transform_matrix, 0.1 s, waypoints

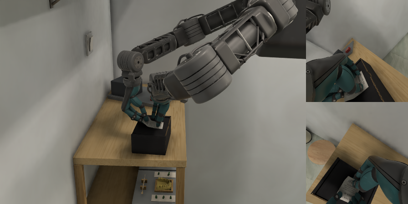R 441 119 954, -64 -8 -76, 76 4 -65, 0, tips 15 40 124, 21 50 125, 4 51 125, -12 47 122. L 385 114 954, 24 -6 -97, -9 99 -8, 25, tips 15 -27 125, 21 -67 125, 4 -67 125, -12 -68 122. Base. Camera 86 1262 1473, 25 -90 -35, -96 -27 -1
right matrix: -0.086 0.762 -0.642 0.441 0.996 0.043 -0.082 0.119 -0.035 -0.646 -0.762 0.954; gripper: 0.000; thumb: 0.015 0.040 0.124; index: 0.021 0.050 0.125; middle: 0.004 0.051 0.125; ring: -0.012 0.047 0.122
left matrix: -0.967 -0.092 0.236 0.385 -0.110 0.992 -0.061 0.114 -0.229 -0.085 -0.970 0.954; gripper: 0.025; thumb: 0.015 -0.027 0.125; index: 0.021 -0.067 0.125; middle: 0.004 -0.067 0.125; ring: -0.012 -0.068 0.122
base: 0.000 0.000 0.000

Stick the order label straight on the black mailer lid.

right matrix: -0.085 0.762 -0.642 0.442 0.996 0.043 -0.082 0.119 -0.035 -0.646 -0.763 0.953; thumb: 0.017 0.055 0.118; index: 0.021 0.044 0.123; middle: 0.004 0.047 0.123; ring: -0.012 0.046 0.122
left matrix: -0.966 -0.094 0.239 0.385 -0.112 0.992 -0.065 0.114 -0.231 -0.090 -0.969 0.948; gripper: 0.026; thumb: 0.015 -0.026 0.125
